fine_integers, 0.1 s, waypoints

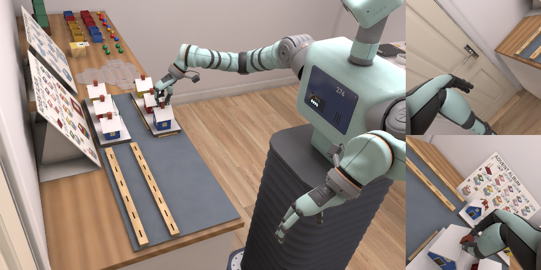R 429 -435 128, 3 0 -100, 100 -1 3, 3, tips 13 28 104, 13 50 105, 6 38 53. L 405 315 285, 0 0 -100, -100 0 0, 81, tips 13 10 103, 18 -89 104, 3 -90 105. Base. Camera 813 634 849, -37 -70 -60, -91 41 8
42850,-43542,12847,22202,21896,293,316,1284,2815,10398,1312,4985,10517,560,3799,5275,40489,31534,28526,22223,-22194,-33,8060,1271,1030,10332,1783,-8901,10427,343,-8951,10525,0,0,0

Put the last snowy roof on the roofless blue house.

42863,-43536,12089,22231,21767,330,0,1316,3873,10101,1437,3972,10181,558,3799,5263,40506,31606,28500,22226,-22198,-19,8060,1270,1030,10332,1784,-8901,10427,343,-8951,10525,-27,-11,-1
